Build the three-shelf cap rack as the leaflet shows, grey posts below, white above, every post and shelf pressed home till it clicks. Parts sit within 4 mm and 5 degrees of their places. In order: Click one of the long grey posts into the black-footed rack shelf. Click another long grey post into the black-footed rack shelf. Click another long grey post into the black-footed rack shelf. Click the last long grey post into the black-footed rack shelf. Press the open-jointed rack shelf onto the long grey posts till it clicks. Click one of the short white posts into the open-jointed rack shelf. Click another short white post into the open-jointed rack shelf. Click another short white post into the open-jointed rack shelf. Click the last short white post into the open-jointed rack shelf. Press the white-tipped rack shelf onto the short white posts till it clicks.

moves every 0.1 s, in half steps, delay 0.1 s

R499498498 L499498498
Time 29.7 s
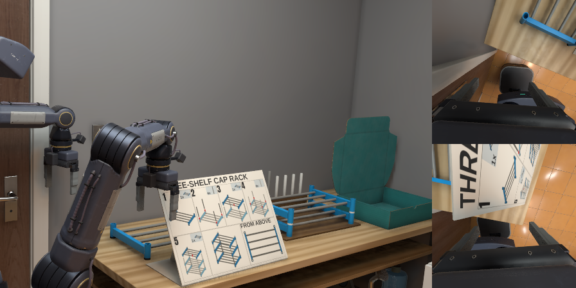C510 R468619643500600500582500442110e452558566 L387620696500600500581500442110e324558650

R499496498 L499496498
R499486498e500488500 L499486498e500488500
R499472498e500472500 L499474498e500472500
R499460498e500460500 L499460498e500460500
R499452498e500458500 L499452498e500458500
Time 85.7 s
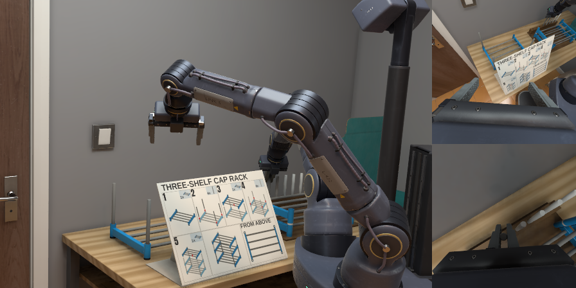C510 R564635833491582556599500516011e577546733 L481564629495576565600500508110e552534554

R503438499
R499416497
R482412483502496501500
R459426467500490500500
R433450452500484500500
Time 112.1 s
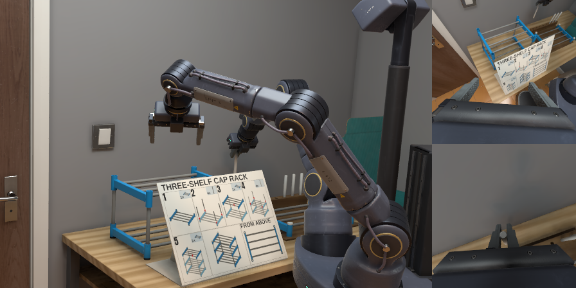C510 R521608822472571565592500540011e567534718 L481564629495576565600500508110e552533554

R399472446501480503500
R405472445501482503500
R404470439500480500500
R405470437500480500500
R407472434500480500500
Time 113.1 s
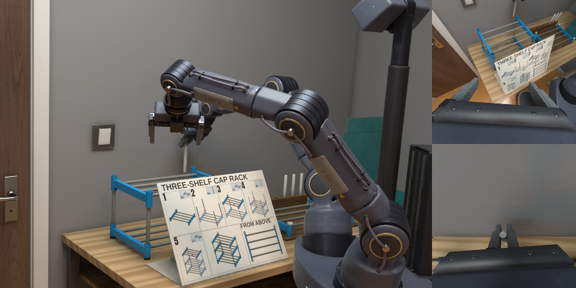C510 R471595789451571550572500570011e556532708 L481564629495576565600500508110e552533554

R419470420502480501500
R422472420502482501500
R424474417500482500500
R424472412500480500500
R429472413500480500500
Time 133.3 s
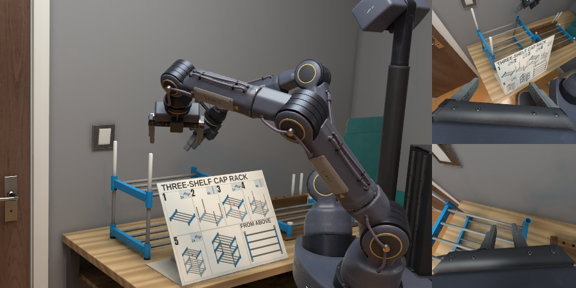C510 R487593759450579537558499581032e579520698 L481564629495576565600500508110e552533554

R564526594502522501500
R567526590502522501500
R568524585502522501500
R573526584502522501500
R577526582502522501500
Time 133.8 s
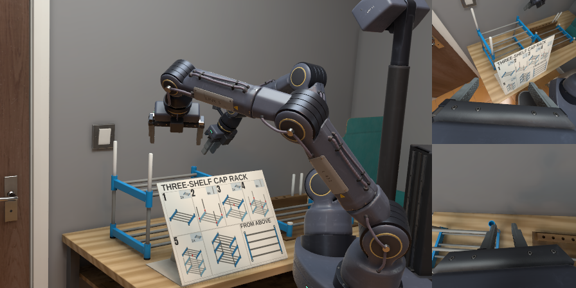C510 R502599781457578545572499570032e576521701 L481564629495576565600500508110e552533554

R581526580500522500500
R582524575502520501500
R586526573502522501500
R588526570502522501500
R590524566500522500500
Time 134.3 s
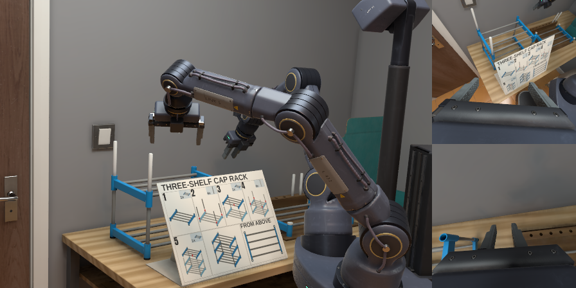C510 R525607804467578554585500553032e574526710 L481564629495576565600500508110e552533554

R594526564501520498500
R595524560503520499500
R599524558502522501500
R599524553502520501500
R600524549502520501500
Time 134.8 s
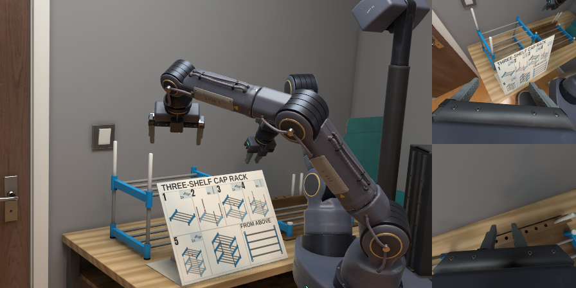C510 R549614820478577560594499535032e575532719 L481564629495576565600500508110e552533554

R603524548502520501500
R601524547500520500500
R605524548500520500500
R602522546502520501500
R597522542502518501500
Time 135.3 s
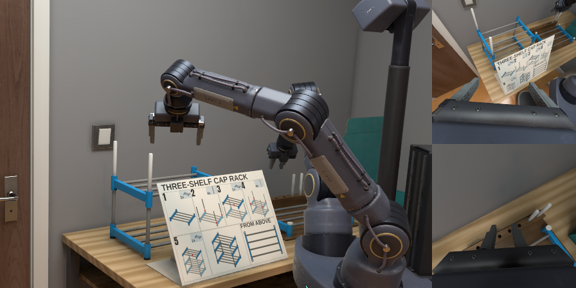C510 R576621834489577563598500518032e580540729 L481564629495576565600500508110e552534554

R589520539502518501500
R564514527500512500500
R540506515500508500500
R523502506
hold
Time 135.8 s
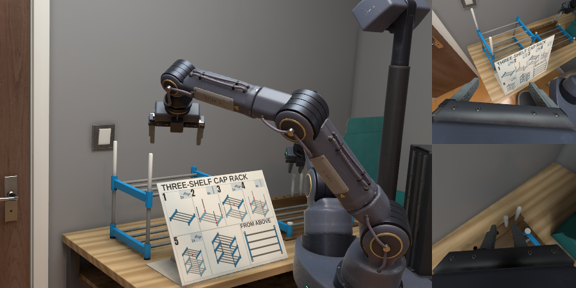C510 R593626842496577564600500506032e584546734 L481564629495576565600500508110e552534554

hold
hold
hold
R501506506
R500516514
R499534526
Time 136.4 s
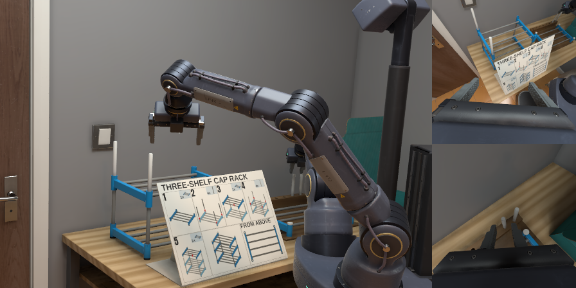C510 R593627843496577564600500506032e584547735 L481564629495576565600500508110e552534554

R498544535
R499550540
R499546540
R501538530
R500522517
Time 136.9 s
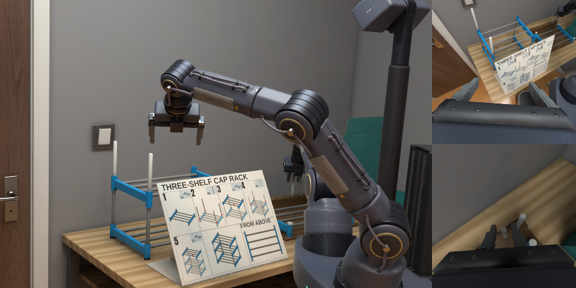C510 R592640853496577564600500506032e584563744 L481564629495576565600500508110e552534554

R502510508
R502500501
hold
hold
R501498498500500500468
hold
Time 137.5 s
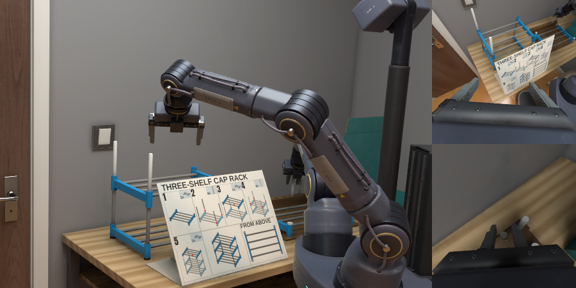C510 R592641854496577564600500506032e584565745 L481564629495576565600500508110e552534554

hold
hold
hold
hold
R504496498
R504484498
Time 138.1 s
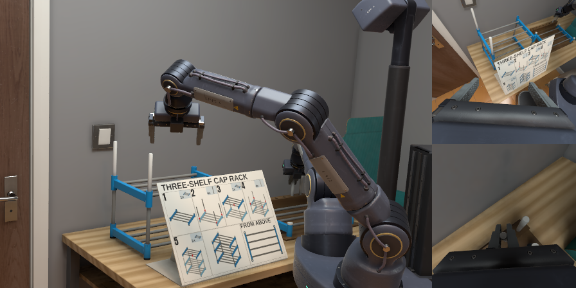C510 R592641854496577564600500506011e584565745 L481564629495576565600500508110e552534554

R503466499
R501436498
R498412496
R481406482500504500500
R460416466500508500500
